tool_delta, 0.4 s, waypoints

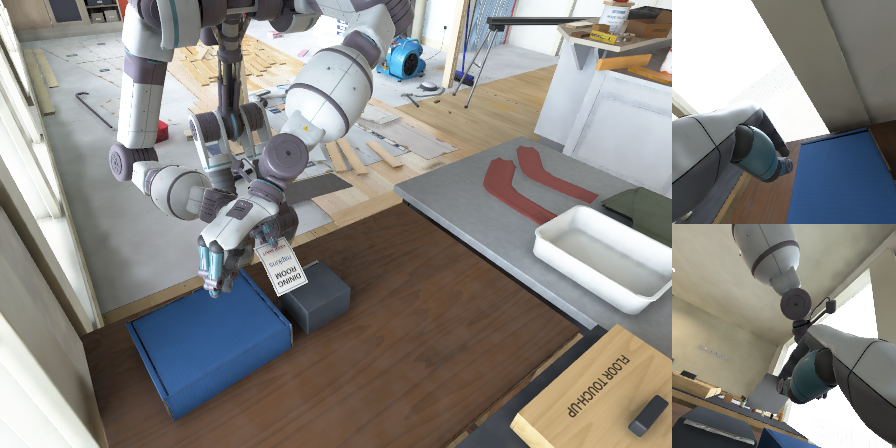R -127 567 656, 59 31 -75, 12 -95 -30, 0, tips 22 51 152, 25 66 155, 9 56 79. L -191 535 502, -15 94 -30, 43 34 84, 0, tips 22 -46 153, 25 -70 155, 8 -54 93. Base. Camera 736, 2 61 79, 100 -3 0

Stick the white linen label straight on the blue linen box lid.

R383512511502500509501t501508498i502491496m500500500 L500500501t500501500i500500500m500500500 B500500500
